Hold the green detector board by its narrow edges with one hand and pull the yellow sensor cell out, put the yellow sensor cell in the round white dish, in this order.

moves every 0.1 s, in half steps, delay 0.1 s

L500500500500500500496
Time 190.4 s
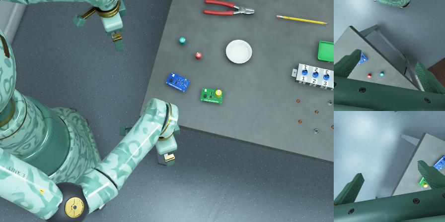C572 R494820335500600500466500594110e449743282 L459817415499600499467500594110e388767424

R500502506504496499500 L505500497499504498500
R500504515509490498497 L514500495496508493492
R502506523514482495500 L525502492493514486500
R505508530518476494500 L532504490490520481492
R506510534520474493500 L536504489491524479500
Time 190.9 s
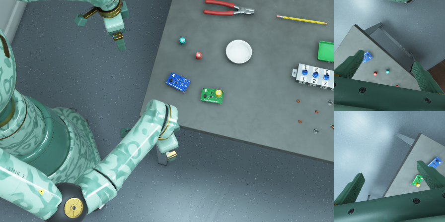C572 R495822339501600508457493590107e449744282 L463818414506600496474506596091e388766426

R505510536523472491496 L538504487491524477492
R505512538523472489500 L539504485492524475500
R505510538524472488500 L539502485492524475493
R505510538522474485500 L539502485492524475500
R505510536522474485496 L538502487494524474492
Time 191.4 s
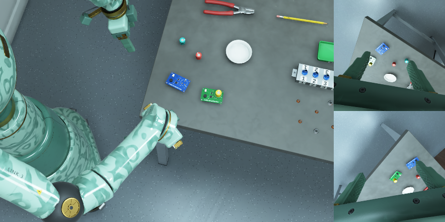C572 R496824349505596529435481574103e446747283 L473819410524596485498516599076e389766433

R507510537522474485500 L538502487495524472500
R505508536520474485500 L539502485495522472492
R505510536521474483500 L538502487497522472500
R505508536521476481496 L539502485497522472492
R503508538521476481500 L539502485497522472500
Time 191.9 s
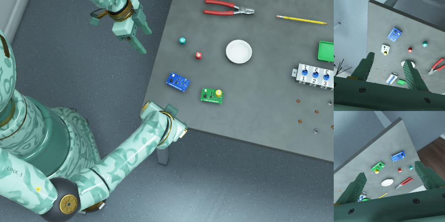C572 R498827358509587549417480552095e444751286 L483820407542587475522517596052e390765436

R505508536520476480500 L539500485499520471493
R505510536520476478500 L538500487500520469500
R506508534521478476496 L538500487500520469493
R504508534519480476500 L536500487501518471500
R504506534519482476500 L535500486503516472496
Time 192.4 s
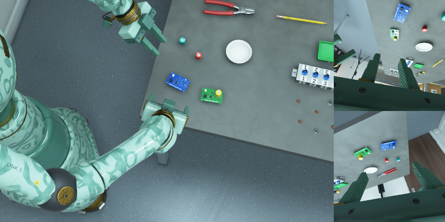C572 R499830368512574566405489530091e441756292 L494820403557574465543509590038e393763438

R503506528516484479500 L530500489502514476500
R503506521512488485500 L520500493501510482500
R500502515507494489500 L511498497501504488500
R499500506503498497500 L504500499
hold
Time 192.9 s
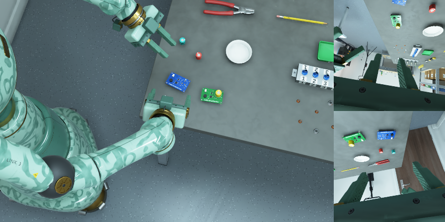C572 R500831374515564575402500519091e438760300 L500820401566565461551500586034e397760437

hold
R500500500
L498498500
hold
hold
Re501506490 Le499510506
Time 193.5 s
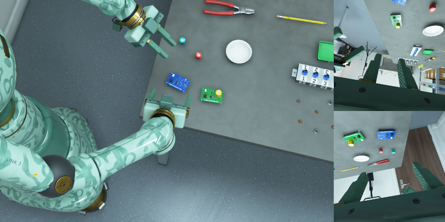C572 R500831374515564575402500519091e438760300 L500820401566564461551500586034e397761437

R500498500
Re500512484 Le497518505
Re500514484 Le497520505
Re501516482 Le495522505
Re502514484 Le497520505
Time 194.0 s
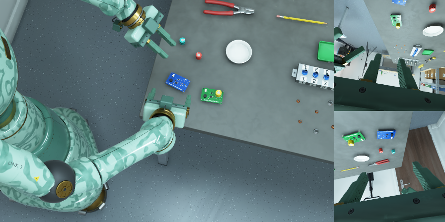C572 R500831374515564575402500520091e438762297 L499821401566565461551500586034e396764438

Re503516482 L500498500e497524505
Re503518480 Le496528507
R500498500e503518480 Le496528507
Re503520480 Le496530507
Re505520479 Le496532507
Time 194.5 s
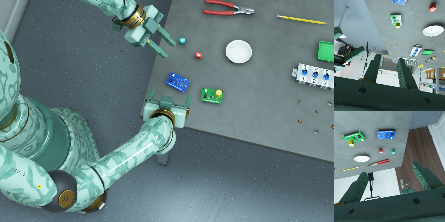C572 R500831374515564575402500520091e439767292 L500820401566565461551500586034e395771440

R500498500e505522479 Le496534507
Re505522479 Le499536506
Re507524479 L498498500e498538508
Re507524479 Le500538508
Re507526479 Le502538507
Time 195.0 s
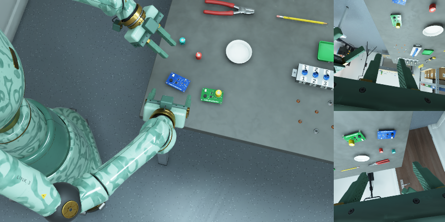C572 R500831374515564575402500520091e441772287 L499820401566565461551500586034e394780442

Re507526479 Le502540507
Re509526480 Le504540507
Re509526482 Le507540506
R500496502e509526482 Le507540506
Re510528484 Le509540506
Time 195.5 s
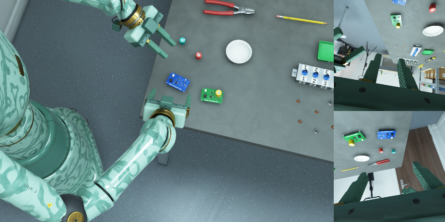C572 R500831374515565575402500519091e443779282 L499820401566565461551500586034e394790444

Re510528484 Le509540506
Re510526484 Le511538507
Re510526486 Le511538507
Re510526486 Le513536505
Re512526486 Le513536505
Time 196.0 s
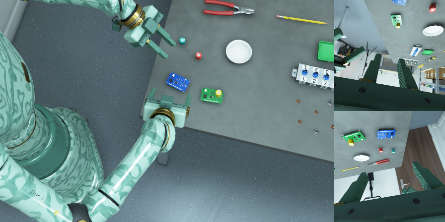C572 R500831374515565575402500519091e446786277 L500820401566564461551500586034e397801445

Re511526488 Le513536505
Re511526488 L499498498e515536506
Re513526489 Le515536504
Re513526489 Le517536504
Re513526491 L500500500e517536504
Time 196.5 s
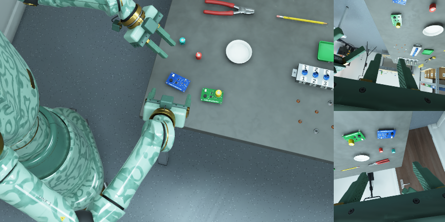C572 R500831374515565575402500519091e449793274 L499820401566564461551500586034e400810447

Re513526491 Le519534505
Re513526491 Le519534505
Re514526493 Le521534505
Re514526493 Le522534504
R500498502e514526493 Le524532504
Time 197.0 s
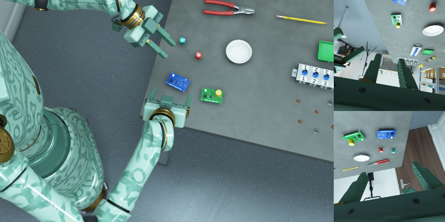C572 R500831374515565575402500519091e452800272 L500820401566564461551500586034e406819448

Re514526493 L499500498e524532504
R500498500500500498500e514524493 Le524530504
R500500500e514524493 Le524530504
Re516524496 Le526528505
Re516526496 Le528528505
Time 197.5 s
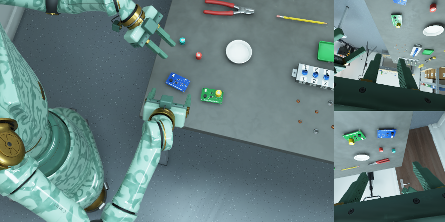C572 R500831374515564575402501520091e456807270 L499820401566564461551500586034e412827449

Re517526496 Le528528505
Re517524498 Le530528506
Re517524498 L498500500e530526506
Re517524498 Le530524506
Re516522500 Le528522505
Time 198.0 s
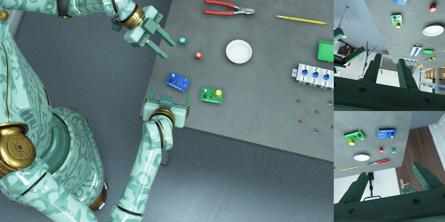C572 R500831374515565575402501520091e461813269 L500820401566564461551500586034e419835450

R500500502e515518500 Le524518504
Re513516499 Le520514503
Re510516501 Le517514504
Re510516501 Le517512504
Re509514498 L500502500e515512504
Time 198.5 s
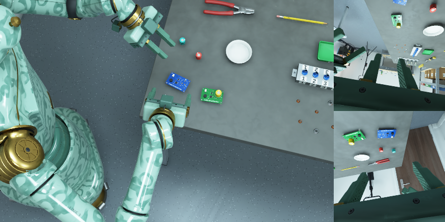C572 R500831374515565575402501519091e464818269 L499820401566564461551500586034e426839451

Re509510498 Le515510504
R498500500e506510500 Le514508503
Re506510500 Le511506505
hold
Re504506499 Le506506501
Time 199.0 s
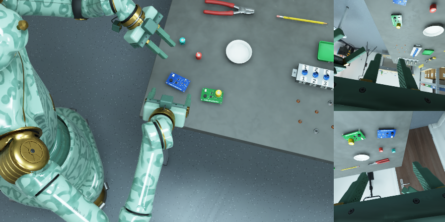C572 R500831374515564575402501519091e467821269 L500820401566565461551500586034e430841452

R500502500
hold
R500500500502500500500
hold
R498500500
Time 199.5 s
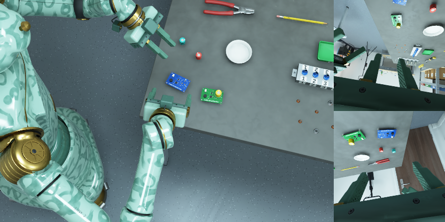C572 R501831374515564575402500519091e467821269 L500820401566565461551500586034e431841452

hold
hold
R498498500
Re506502501 L498498500e507504504
R498496500e510508502 Le513506505
Re514512503 L500498500e521508507
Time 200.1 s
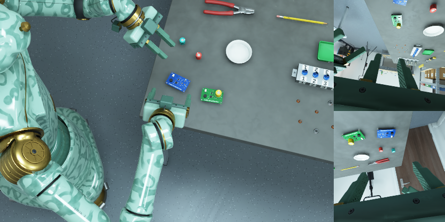C572 R500831374515564575402500519091e467822269 L499820401566565461551500586034e431842453

Re515514504 Le525506508
Re519518505 Le528508511
R500498502e521520505 Le530508512
Re521520505 Le531506514
Re519518505 L498500500e526506513
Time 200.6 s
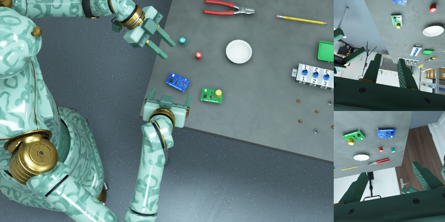C572 R500831374515564575402500519091e471826270 L500820401566565461551500586034e438844455

R498500500e514514503 Le520506509
R498502500e510510502 L498500500e515504508
Re506506501
hold
hold
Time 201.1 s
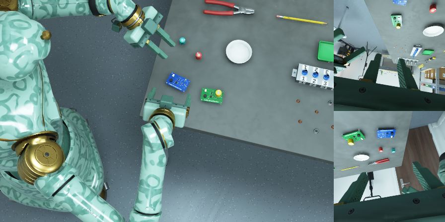C572 R500831374515564575402500519091e475829271 L500820401566565461551500586034e443844457

R512512503 L514518495
R528530505 L532538490
R544546507 L547558485
R551554509 L556568481
R555560510 L563574481
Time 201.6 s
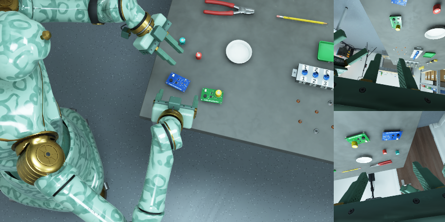C572 R507838375515564575402500519091e475833272 L507829399565565461551500586034e441850453

R559562513500500500500 L565578480499500498500e483538461
R561564512 L565578480e484530465
R561564512 L565578482
R557560511 L560574482
R549554509 L556570481
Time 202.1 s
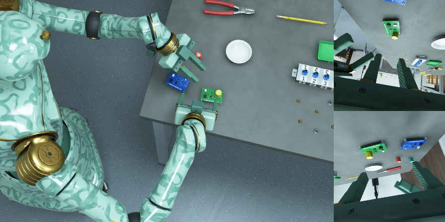C572 R523854378514564576402499518091e476842279 L524850393565565460552500586034e438858444

R540540506 L545554485
R528528505 L533538492
R514514503 L516518496
hold
hold
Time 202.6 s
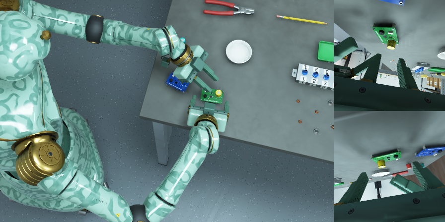C572 R531863380514564576402500519091e477846285 L533861390566564460552500586034e439858440

L500498500500502500500
hold
L500498502500500500500
hold
L498500500
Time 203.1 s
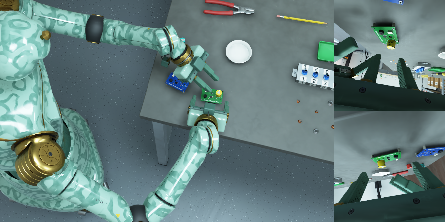C572 R531863380514564576402500519091e477846285 L533860390565564460552500585034e439857440

hold
R498496500
hold
hold
hold
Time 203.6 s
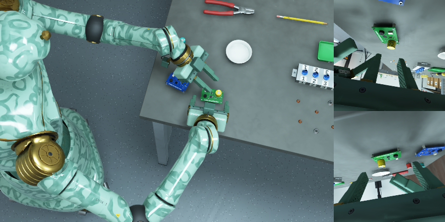C572 R530862380515564575402500519091e477846285 L533861390565564460552500585034e439858440

R504514516498498500500
R508528533
R510536542500496500500
R509538537500496500486
R506532526
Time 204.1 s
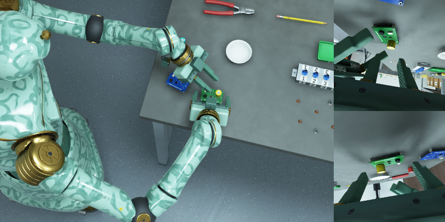C572 R532868386513564575401500517091e479849291 L533861390565564460552500585034e439858440

R502524515
R499512506
hold
hold
R500498500500500500460
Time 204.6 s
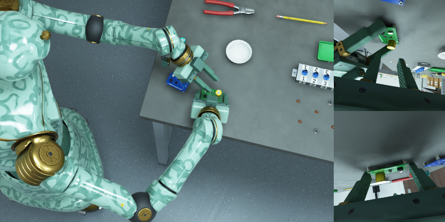C572 R533873389512564575401500516077e479851295 L533861390565564460552500585034e439858440

R500498500500500500460
R498498500500500500490
R498498500500500500490
R498498500500500500490
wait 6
L510514494
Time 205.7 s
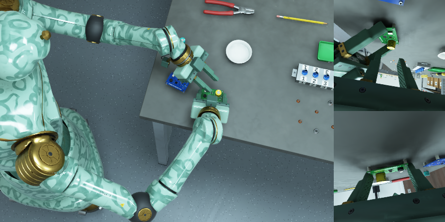C572 R533872389512565575401500516069e479851295 L533861390565564460552500585034e439858440

L519528488500498500500
R500500500 L524536486
L522536485500498498494
L518528488500498498500
L512520493
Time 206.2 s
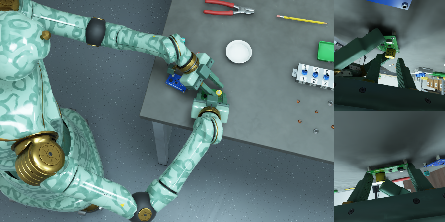C572 R533873389512565575401500516069e479851295 L538869387566564461551500586028e440857437

hold
L500502498
hold
L498498500500500500472
hold
hold
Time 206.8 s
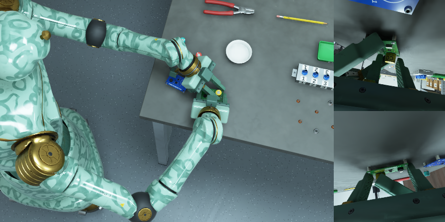C572 R533873389512565575401500516069e479851295 L540871386566564461551500586023e440856436

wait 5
L498496500
hold
hold
hold
L498492500
R500502500 L498488500
L499484498
L497480497
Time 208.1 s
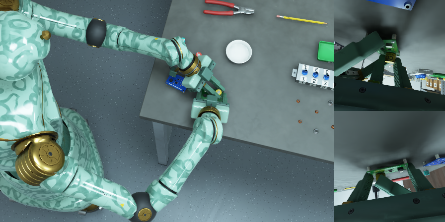C572 R533872389512564576401500516069e479851295 L540870387566564461550500586019e440856436

L496476501
L495472505
L492466506
L490464506
L493476504
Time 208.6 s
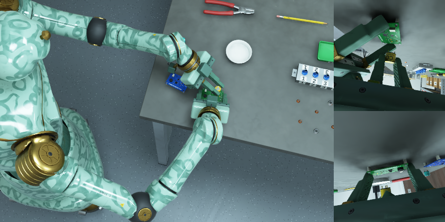C572 R533873389512564575401500516069e479851295 L538862387566564461551500586019e441855436

hold
hold
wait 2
R498500500500500500521 L509496515500496502500
L518494534500490502500
L528494553501484502500
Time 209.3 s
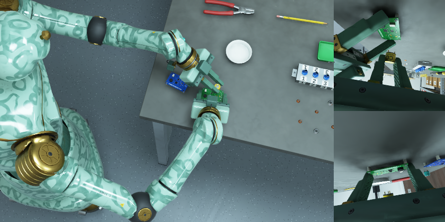C572 R533873389512564575401500516069e479851295 L538860388566564462550500587019e442854437

R498494500 L533492564502482500500
R496482491 L537494572502480500500
R495464478 L538498576500480500500
R495444470 L537504573500480500500
R494428467 L537508573500480498500
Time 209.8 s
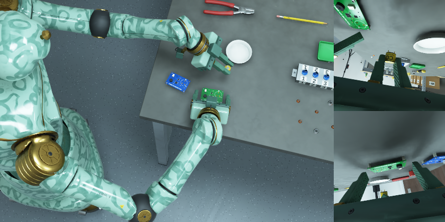C572 R533869387513565575401500516090e479850292 L548859405570566473535500594019e444848441

R494424467 L536514569500480498500
R493428469 L533514564500482498500
R494442476 L524512550500486498500
R496458484 L516506535500490498500
R498478491 L508504517500494498500
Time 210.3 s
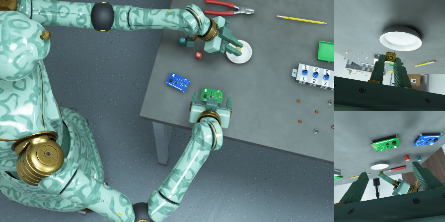C572 R531852379513565575401500517090e480841285 L557863422574565485520500598019e447843444

R499492498 L503500505
R498498500
hold
L498502500
L498518500
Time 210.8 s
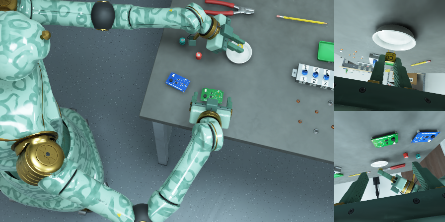C572 R531849378512565575401500516090e481839285 L558863424575565487518500598019e447843444

L498534500499500498500
L500534500
L500522500
L498508500
hold
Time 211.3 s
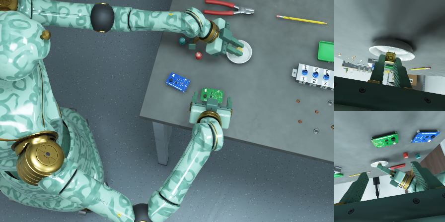C572 R531849378512565575401500516090e481839285 L558870424576564486518500598019e446845444

L498500500
hold
hold
hold
L498498500500500500515
hold
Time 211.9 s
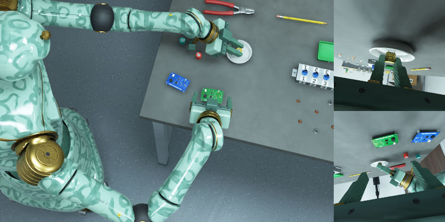C572 R531849378512565575401500516090e481839285 L558870424576564486518500598019e445846443

hold
hold
L498490501
L491474502
L485456502500500500505
L476442504
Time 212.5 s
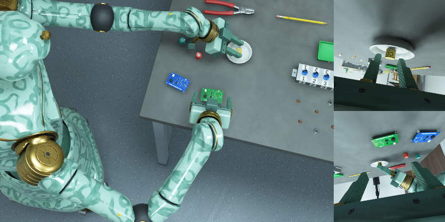C572 R531849378512565575401500516090e481839285 L557868424576564486518500598034e445846444

L472430505500500500508
L467424506
L470430505500500500503
L476446504
L485466502
